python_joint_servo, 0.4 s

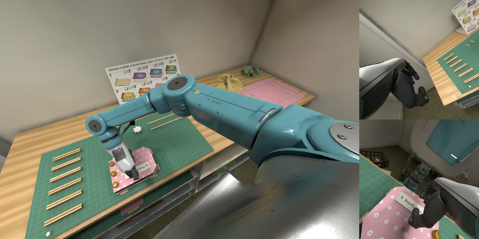R joints 85 4 -106 65 120 -89 -111, 390 -30 64, -1 -11 -99, -99 17 -1, 19, tips 17 23 107, 17 70 108, 6 43 74. L joints 52 106 -14 122 101 -79 27, 362 417 406, 0 0 -100, -100 0 0, 13, tips 17 -27 107, 17 -67 108, 6 -44 74. Torso joints 335. Base. Head -37 47. Camera 122 -48 571, 54 -41 -73, -60 -80 0
right.servo_j([1.491, 0.064, -1.849, 1.134, 2.092, -1.550, -1.936])
right.gripper.move(0.019)
right.move_thumb(0.017, 0.023, 0.107)
right.move_index(0.017, 0.070, 0.108)
right.move_middle(0.006, 0.043, 0.074)
left.servo_j([0.910, 1.842, -0.238, 2.121, 1.767, -1.373, 0.479])
left.gripper.move(0.013)
left.move_thumb(0.017, -0.027, 0.107)
left.move_index(0.017, -0.067, 0.108)
left.move_middle(0.006, -0.044, 0.074)
torso.move(0.335)
base.move(0.000, 0.000, 0.000)
head.move(-0.644, 0.821)

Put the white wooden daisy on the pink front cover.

right.servo_j([1.501, 0.176, -1.827, 1.093, 2.178, -1.425, -1.769])
right.gripper.move(0.030)
right.move_thumb(0.016, 0.016, 0.107)
right.move_index(0.016, 0.078, 0.108)
left.servo_j([0.913, 1.844, -0.241, 2.121, 1.768, -1.372, 0.477])
left.move_index(0.018, -0.067, 0.108)
